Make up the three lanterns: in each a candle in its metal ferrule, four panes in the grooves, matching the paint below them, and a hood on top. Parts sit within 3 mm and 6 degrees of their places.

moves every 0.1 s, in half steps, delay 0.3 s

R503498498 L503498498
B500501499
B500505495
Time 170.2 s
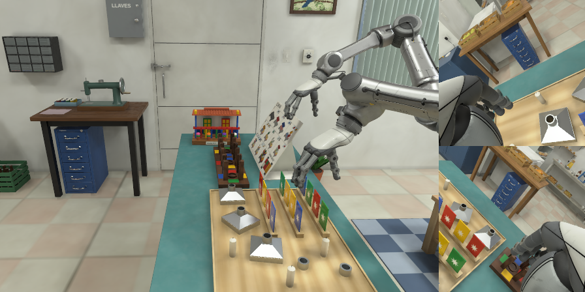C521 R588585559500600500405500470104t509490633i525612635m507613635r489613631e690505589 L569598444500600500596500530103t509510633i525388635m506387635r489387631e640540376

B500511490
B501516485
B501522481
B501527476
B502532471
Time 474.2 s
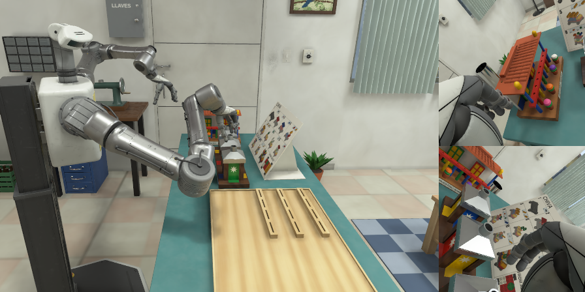C521 R513609565527596504543484589071t512508634i526594635m507595635r489543571e485608465 L432597663500600500425500434103t509510633i525388635m506387635r489387631e334539684

R451490490502508468500
R440484488500502488500e497514521
R438480487499498510500e484548554
R451484486498494527500e475570577
R467490488497492537500e487542558
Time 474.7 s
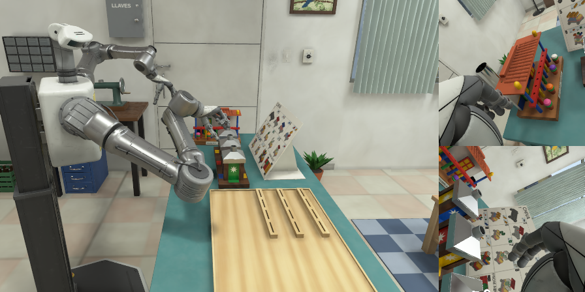C521 R504606563556583502542470586082t511502634i525600635m507600635r489543571e483613466 L432597663500600500425500434103t509510633i525388635m506387635r489387631e334539684

R476490491497492540500e511484514
R479488492497494540500e527448479
R479488489498494539500e528436461
R479488489500496538500e521440458
R480490491500498531500e513456468
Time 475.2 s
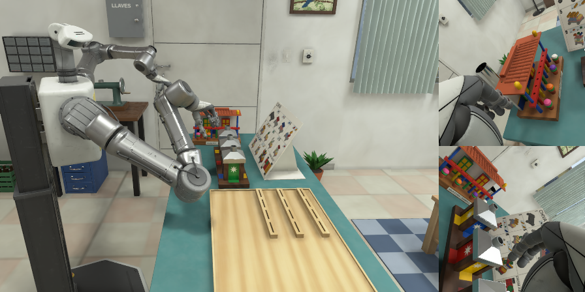C521 R492603561532595503543482589082t511502634i525600635m507600635r489543571e481621476 L432597663500600500425500434103t509510633i525388635m506387635r489387631e334539684

R481492493501498521500e507472481
R488494496
hold
hold
hold
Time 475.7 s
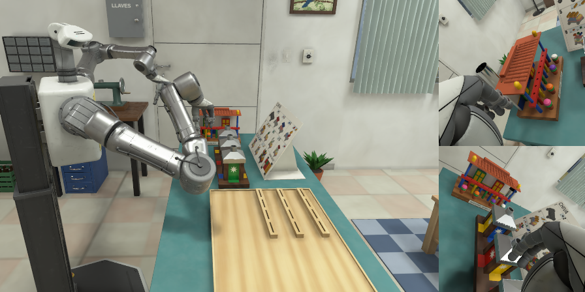C521 R486601559507600504543494590082t511502634i525600635m507600635r489543571e486608468 L432598663500600500425500434103t509510633i525388635m506387635r489387631e334539684

hold
hold
hold
hold
hold
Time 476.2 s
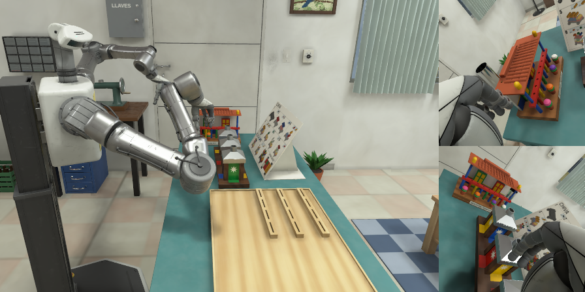C521 R486601559507600504543494590082t511502634i525600635m507600635r489543571e486608468 L432597663500600500425500434103t509510633i525388635m506387635r489387631e334539684

hold
hold
hold
hold
hold
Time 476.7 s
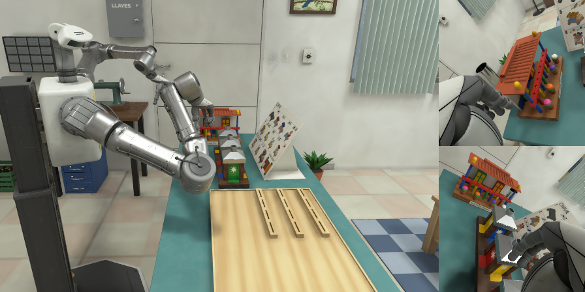C521 R486601559507600504543494590082t511502634i525600635m507600635r489543571e486608468 L432597663500600500425500434103t509510633i525388635m506387635r489387631e334539684

done
